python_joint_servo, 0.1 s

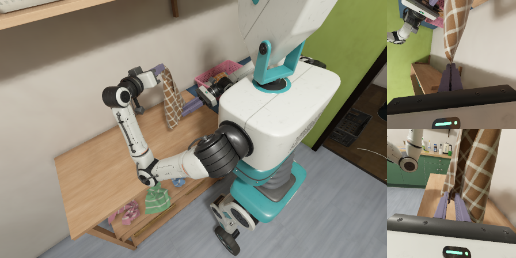R joints 77 43 -103 115 -123 0 15, 434 80 180, 23 94 -26, 97 -24 0, 19. L joints 42 25 7 122 85 -86 -172, 475 120 425, 47 -86 -19, 81 50 -31, 2. Torso joints 365. Base. Camera -118 419 773, 54 -38 -75, -66 -75 -9
right.servo_j([1.350, 0.742, -1.797, 2.005, -2.149, -0.006, 0.261])
right.gripper.move(0.019)
left.servo_j([0.729, 0.437, 0.116, 2.126, 1.476, -1.501, -3.009])
left.gripper.move(0.002)
torso.move(0.365)
base.move(0.000, 0.000, 0.000)

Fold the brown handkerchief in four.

right.servo_j([1.347, 0.742, -1.798, 2.003, -2.150, -0.007, 0.259])
right.gripper.move(0.009)
left.servo_j([0.729, 0.436, 0.116, 2.125, 1.476, -1.500, -3.010])
left.gripper.move(0.000)
